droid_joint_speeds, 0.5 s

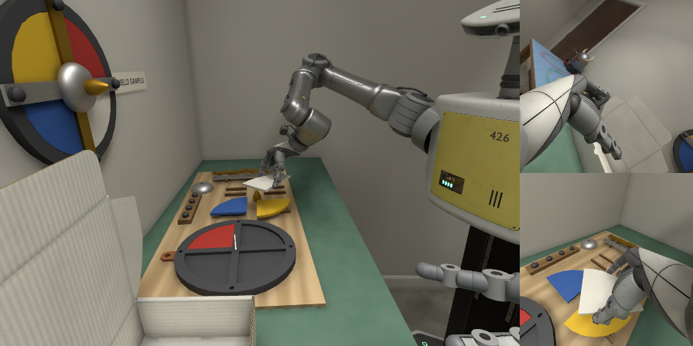R joints 103 90 -105 135 -120 90 -21, 485 -389 113, 44 7 -89, 11 -99 -2, 58, tips 10 1 134, 17 101 136, 7 48 69, -11 46 62. L joints 5 29 26 144 -152 59 -81, 539 296 249, 81 -59 2, -58 -81 -9, 104, tips 9 10 133, 25 -112 135, 6 -113 135, -11 -113 131. Torso joints 651. Base. Camera 747 447 452, -26 -90 -34, -96 29 -4

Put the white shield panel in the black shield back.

[0.13, -1.11, -0.10, -0.71, 0.70, 0.37, 1.16, 0.59, -0.002, -0.001, 0.000, 0.000, -0.001, 0.001, 0.000, 0.000, 0.004, 0.000, -0.002, 0.002, 0.00, 0.00, 0.00, 0.01, 0.00, 0.00, 0.00, 0.00, 0.000, 0.000, 0.000, 0.000, 0.000, 0.000, 0.000, 0.000, 0.000, 0.000, 0.000, 0.000, 0.000, 0.000, 0.000, 0.000]
